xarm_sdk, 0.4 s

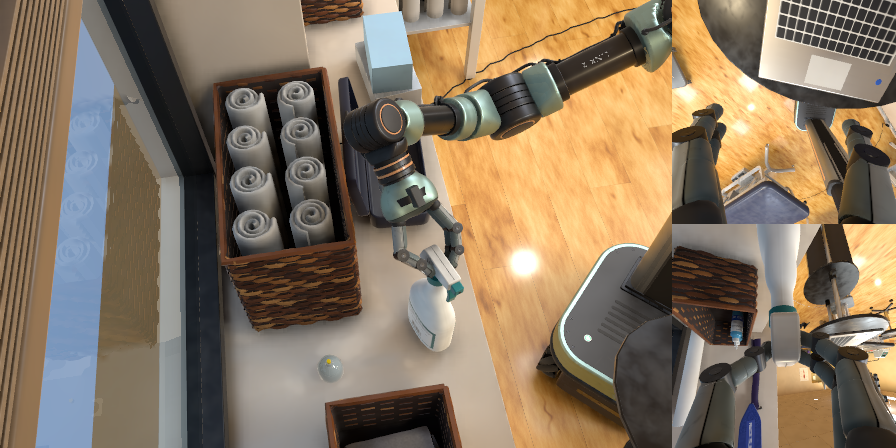R 632 -359 273, 30 71 -64, -92 39 0, 18, tips 0 -17 144, 12 18 146, -12 18 146. L 411 360 348, 0 0 -100, 0 -100 0, 126, tips 0 75 145, 12 -74 147, -12 -74 147. Camera 1088 -120 1207, -38 -37 -84, -61 79 -8
right.set_servo_cartesian([631.5, -359.4, 273.2, 179.8, 50.2, -112.9])
right.set_gripper_position(120)
right.move_thumb(0.0, -16.9, 144.2)
right.move_index(11.5, 18.3, 146.2)
right.move_middle(-11.5, 17.9, 146.0)
left.set_servo_cartesian([411.3, 360.0, 348.2, -179.9, 0.1, 0.0])
left.set_gripper_position(850)
left.move_thumb(0.0, 75.1, 145.4)
left.move_index(11.5, -74.1, 146.5)
left.move_middle(-11.5, -74.1, 146.5)

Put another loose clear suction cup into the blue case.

right.set_servo_cartesian([670.8, -292.6, 276.9, 180.0, 50.3, -112.8])
right.set_gripper_position(21)
right.move_thumb(0.0, 7.0, 132.2)
right.move_index(11.5, -2.6, 138.0)
right.move_middle(-11.5, -2.0, 138.0)
left.set_servo_cartesian([411.5, 361.5, 347.5, -180.0, 0.0, 0.0])
